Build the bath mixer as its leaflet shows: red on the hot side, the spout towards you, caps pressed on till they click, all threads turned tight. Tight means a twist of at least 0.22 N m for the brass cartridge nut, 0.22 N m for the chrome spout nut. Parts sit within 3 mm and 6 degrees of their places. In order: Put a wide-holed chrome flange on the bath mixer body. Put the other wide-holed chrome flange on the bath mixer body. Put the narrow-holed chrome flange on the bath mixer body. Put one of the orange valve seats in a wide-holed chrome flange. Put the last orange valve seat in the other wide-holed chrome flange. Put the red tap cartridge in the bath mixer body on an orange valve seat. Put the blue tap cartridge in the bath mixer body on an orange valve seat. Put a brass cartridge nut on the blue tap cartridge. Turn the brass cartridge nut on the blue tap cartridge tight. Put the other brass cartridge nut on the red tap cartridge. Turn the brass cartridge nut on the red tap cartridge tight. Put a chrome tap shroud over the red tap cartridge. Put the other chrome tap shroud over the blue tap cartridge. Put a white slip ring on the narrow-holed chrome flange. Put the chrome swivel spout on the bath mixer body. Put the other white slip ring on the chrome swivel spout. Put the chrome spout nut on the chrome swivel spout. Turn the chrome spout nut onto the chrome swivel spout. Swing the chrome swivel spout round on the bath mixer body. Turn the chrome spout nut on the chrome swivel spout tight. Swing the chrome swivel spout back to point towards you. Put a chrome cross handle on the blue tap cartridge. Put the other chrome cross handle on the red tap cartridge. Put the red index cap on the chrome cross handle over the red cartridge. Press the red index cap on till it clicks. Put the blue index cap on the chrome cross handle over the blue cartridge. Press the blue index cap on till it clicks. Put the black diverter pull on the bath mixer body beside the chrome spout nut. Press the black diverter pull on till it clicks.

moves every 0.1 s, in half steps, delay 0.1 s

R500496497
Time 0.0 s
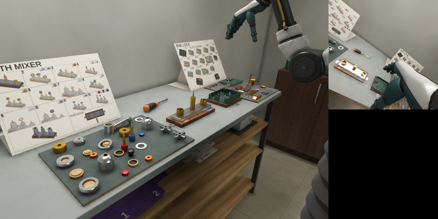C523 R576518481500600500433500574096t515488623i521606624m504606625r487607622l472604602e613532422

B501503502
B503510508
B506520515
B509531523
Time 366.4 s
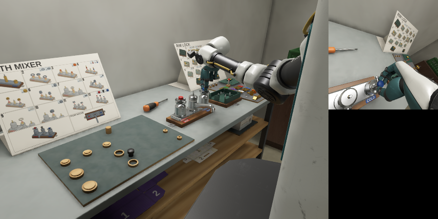C523 R549575498501600501499499600014t515531624i524560626m506559625r490540564l479539558e577538397

R500490497r500500497
Ri499496499m500497499l500501498
Rt501506499m500496499r500501498
Rt501507498i499496498r500501498l500501498
Rt501509498i499495498r500501498
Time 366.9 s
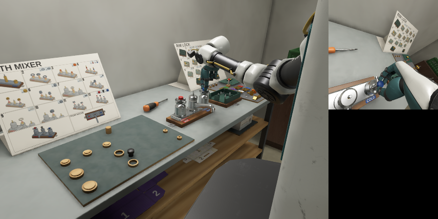C523 R549575498501600501499499600013t515531625i524560626m506559626r490541560l479540555e577538398

Rr500501498l500501498
Rm500496498
Rt500506498i500497499m500497498
Rt500502500i500499500m500499500
Rt500499500i500501500m500501500r500499501l500499501
Rt500497500i500503500m500503500
Rt500495500i500505500m500505500
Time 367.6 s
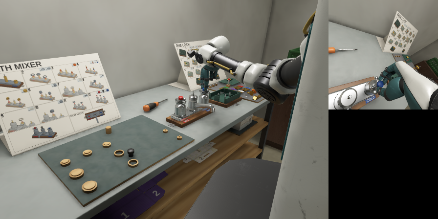C523 R549575498501600501499499600016t515529625i524561626m506560626r490541559l478540553e577538398

Ri500506500m500508500r500500502l500500502
Rt500499500m500506500r500499503
Rr500498503
Rm500500499r500499503l500500502
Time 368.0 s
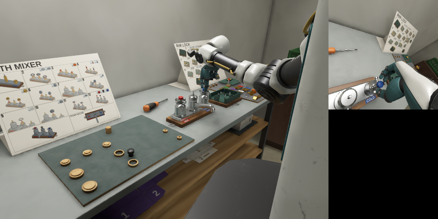C523 R548574498501600501499499600026t515526625i524567625m506567626r490540562l478540555e577538398

hold
Rr500500502
Rr500501502l501499503
hold
R500492494
R499474493
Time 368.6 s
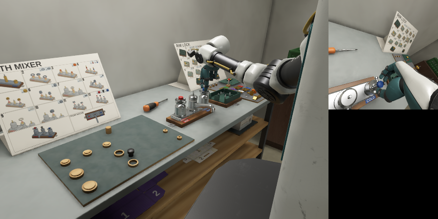C523 R548575498501600501499499600025t515527625i524567626m506567625r491540565l479539559e577538398

R491454489500498500500t500497500i500503500m500503501
R465458465500492500500
R435476438500484500500m500503500
R419490425499480501500
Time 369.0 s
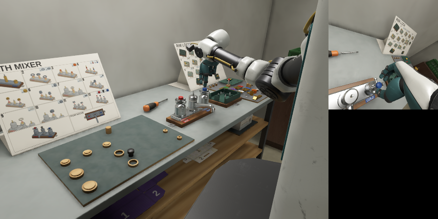C523 R545568495501600501497499600029t515525625i524569626m506569626r491540566l479539560e580537398

R418494424499480501500
R419500422499480501500
R419502420499478501500
R422504420497478500500
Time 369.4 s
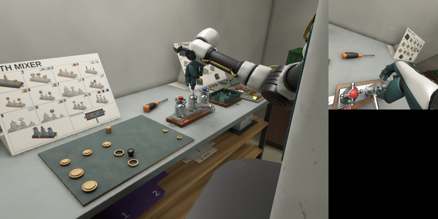C523 R528568480500600501482499598031t515524625i524570626m506570625r491540566l479539560e582542394

R423506415497478500500
R426510415500480500500
R429514412500480500500
R433516411499480501500
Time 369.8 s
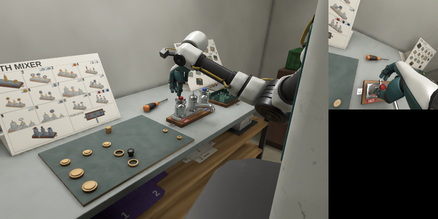C523 R512570463500600501467499595031t515524625i524570626m506570625r491540566l479539560e576551389

R435518410499480501500
R438520410500480500500
R439522408500480500500
R443526407500480500500
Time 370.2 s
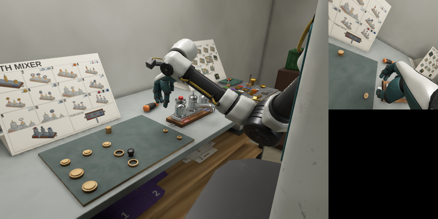C523 R498574444500600501454499589031t515524625i524570626m506570625r491540566l479539560e566563379

R445528405500478500500
R449528404499480499500
R453528405499480499500
R457526410500482500500
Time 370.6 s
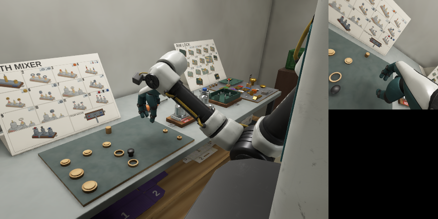C523 R486581424500600501441500581031t515524625i524570626m506570625r491540566l479539560e554573362

R460524415500484500500
R469518429500486500500
R474516443499488501500
R482510462499492501500
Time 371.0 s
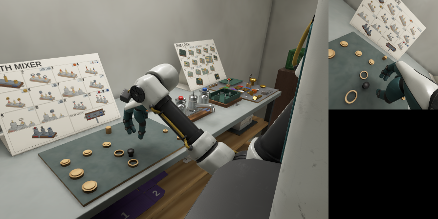C523 R477586407500600501432500573031t515524625i524570626m506570625r491540566l479539560e544578343

R489506475500496500500
R494502486500498500500
hold
hold
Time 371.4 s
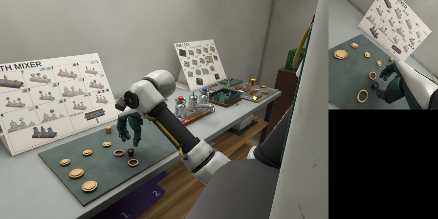C523 R475588401500600500429500570031t515524625i524570626m506570625r491540566l479539560e542579337

R501496499
hold
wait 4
R499498499
hold
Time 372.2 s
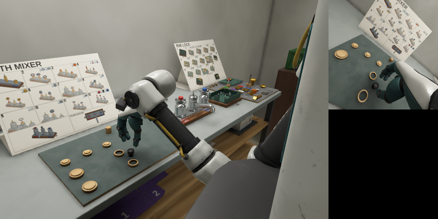C523 R475588401500600500429500570031t515524625i524570626m506570625r491540566l479539560e542579337

hold
hold
R500510497
R500524497
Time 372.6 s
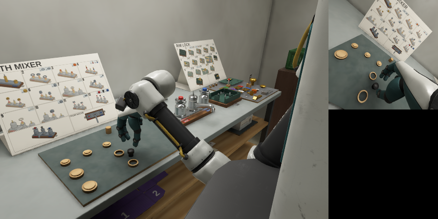C523 R474588402500600500429500570031t515524625i524570626m506570625r491540566l479539560e542579337

R501532496
R500530497
R500524497
R500516497
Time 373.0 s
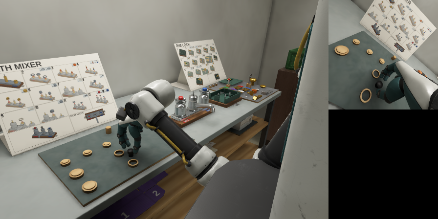C523 R475595401500600500429500570031t515524625i524570626m506570625r491540566l479539560e544579335

R500506497
hold
hold
Rt500507500i500494500m500495500
hold
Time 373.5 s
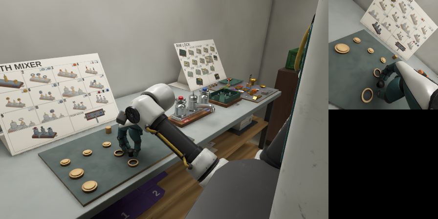C523 R475597401500600500429500570031t515524625i524570626m506570625r491540566l479539560e545580335

Ri500494500m500495500
Rt500505500i500494500m500495500
Rt500505500i500494500m500495500
Rt500501500i500499500m500495500
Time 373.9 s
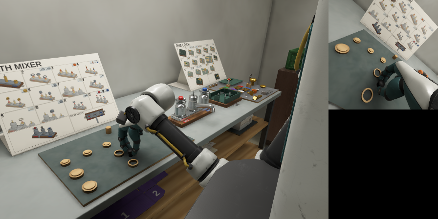C523 R475597401500600500429500570017t515531625i524562626m506563625r491540566l479539560e545580335

Rt500504499i499497499m500499500
Rt501508497i499496498m500498498r500500499l500500499
Rt501513496i499493498m500497498r500500497l500500497
Rt501510497i499495498l501500497
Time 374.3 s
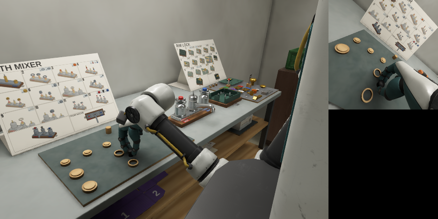C523 R475597401500600500429500570015t515531625i524561626m506562625r491540565l479539559e545580335

R500494497r500500497
R500474497i499494499r500500497l501501498
R501450504i499494499l500500498
R511438531r499500497l500500498
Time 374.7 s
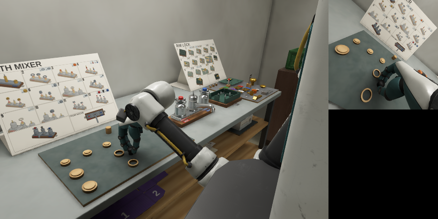C523 R475594401500600500429500570015t515532624i524561626m507563625r491540561l479540556e545580335

R524440561t501510497m499496498r499500497l500500498
R536448583l500501498
R540460593r500501498l500501498
R543466593r500501498l500501498
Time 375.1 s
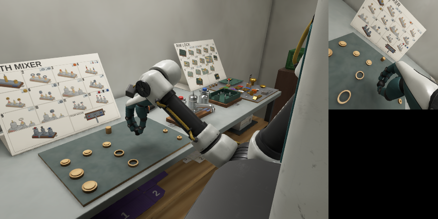C523 R480583415500600500429500570014t515532624i524561626m506562625r490540558l479540553e548577352

R544464592i498493498
R547464589r500501499l500501499
R553464589t501511497m500495499
R557466588r500502499
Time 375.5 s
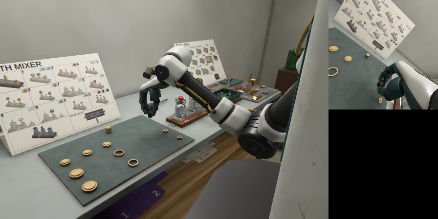C523 R490577435500600500429500570014t515532624i524561626m506562625r490541557l478541551e563567374

R560466585t502512497
R562466582
R565464579m500495498
R568466576
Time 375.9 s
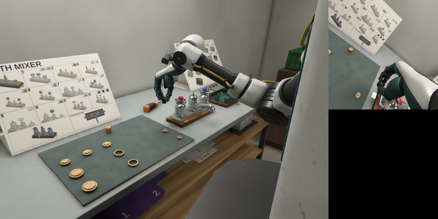C523 R503570454500600500429500570014t515532624i524561626m506562625r490543556l478541551e578551389

R572466575
R577468573
R575472569
R572476563
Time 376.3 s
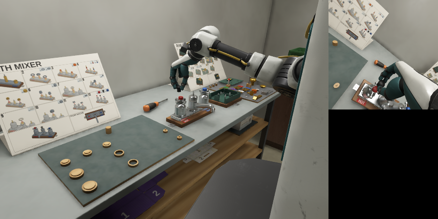C523 R518564470500600500429500570014t515532624i524561626m506562625r490543556l478542551e589535396

R568480556
R558490544t500512497
R544500532
R524510516
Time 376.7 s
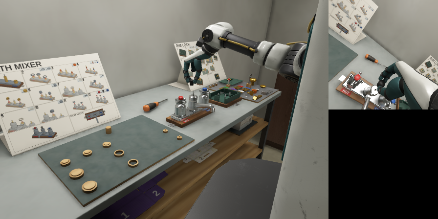C523 R532562482500600500429500570014t515532625i524561626m506562625r490543556l478542551e593526398

R506514503
R500510497
R499502496501500499500
hold
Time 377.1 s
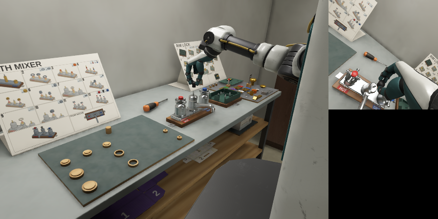C523 R533564484500600500429500570014t514532625i524561626m506562625r490543556l478541551e592527398

R500496494
hold
hold
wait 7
R501508493499500504500
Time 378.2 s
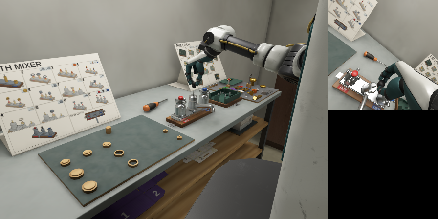C523 R533564483500600500429500570014t514532625i524561626m506562625r490543556l478541551e593527398

R503522492497500506500
R503524494499500504500
R501518496
R499512496
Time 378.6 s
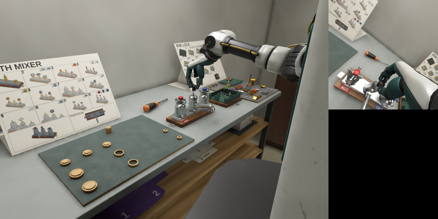C523 R534569483497600499429499570014t514532625i524561626m506562625r490543556l478541551e594527398

R499512496
hold
R501500496
hold
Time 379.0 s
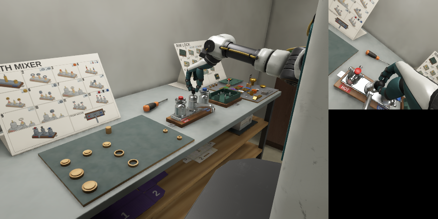C523 R533572483497600499429499570014t514532625i524561626m506562625r490543556l478542551e594529397

hold
Rt501509497i499494498m500496498
Rt500503499i500498499m500499499
Rt500499500i500501500m500501500
